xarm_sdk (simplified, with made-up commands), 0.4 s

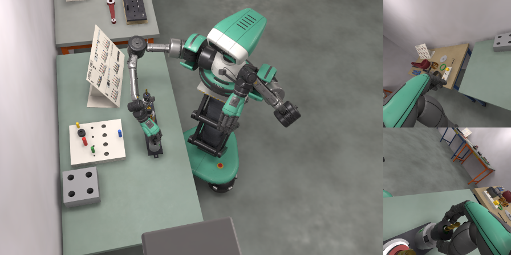R 473 -189 141, 0 0 -100, 20 98 0, 35, tips 16 20 124, 24 71 125, 6 69 126, -10 43 56, -22 42 51. L 438 154 539, 0 0 -100, -100 0 0, 96, tips 15 12 123, 21 -106 124, 4 -106 125, -13 -107 122, -28 -104 102. Base. Camera 1299 337 1834, -49 -19 -85, -47 88 8
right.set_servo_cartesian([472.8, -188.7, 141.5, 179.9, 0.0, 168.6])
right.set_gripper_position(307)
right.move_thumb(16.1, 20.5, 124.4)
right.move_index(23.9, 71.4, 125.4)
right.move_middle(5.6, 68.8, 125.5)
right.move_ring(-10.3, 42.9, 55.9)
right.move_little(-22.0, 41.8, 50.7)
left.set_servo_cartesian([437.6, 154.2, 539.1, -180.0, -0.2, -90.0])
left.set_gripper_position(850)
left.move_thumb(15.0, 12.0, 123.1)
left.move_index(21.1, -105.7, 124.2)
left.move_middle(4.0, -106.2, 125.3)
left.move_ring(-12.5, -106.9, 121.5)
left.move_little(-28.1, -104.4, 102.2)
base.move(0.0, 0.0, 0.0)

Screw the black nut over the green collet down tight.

right.set_servo_cartesian([473.1, -189.8, 141.2, 179.8, 0.1, 168.6])
right.set_gripper_position(436)
right.move_thumb(15.9, 13.5, 124.5)
right.move_index(24.2, 79.6, 125.6)
right.move_middle(5.6, 79.3, 125.9)
right.move_ring(-10.3, 41.9, 57.4)
right.move_little(-21.4, 41.3, 51.0)
left.set_servo_cartesian([437.6, 153.6, 539.2, -180.0, -0.1, -90.0])
base.move(0.0, 0.1, 0.0)
